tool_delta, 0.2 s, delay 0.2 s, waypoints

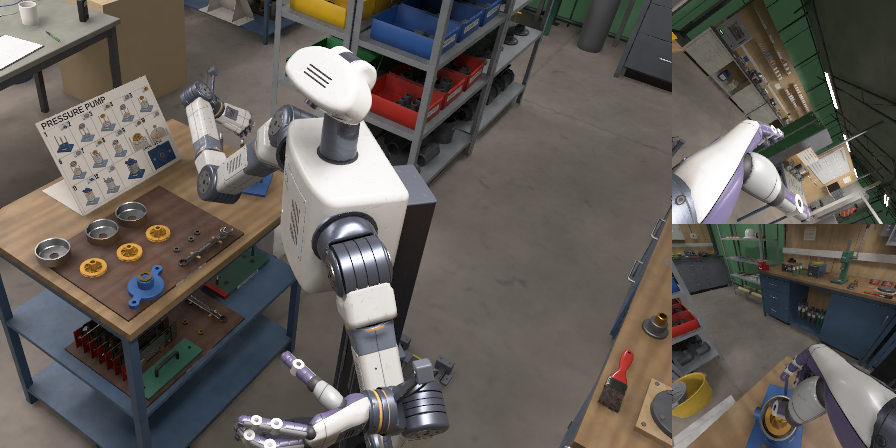R -177 1103 1779, 9 82 56, 99 1 -17, 17, tips 15 24 124, 15 69 126, 7 44 74, -10 40 66, -21 39 60. L -11 732 529, -90 -16 40, 41 -3 91, 96, tips 15 12 123, 21 -106 124, 4 -106 125, -13 -107 122, -28 -104 102. Base. Camera 1324, 7 63 77, 99 -11 0

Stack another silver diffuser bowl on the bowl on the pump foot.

R500500500500500500578t500464499i508534499m500557551r500500500l500500500 L500499500 B500500500
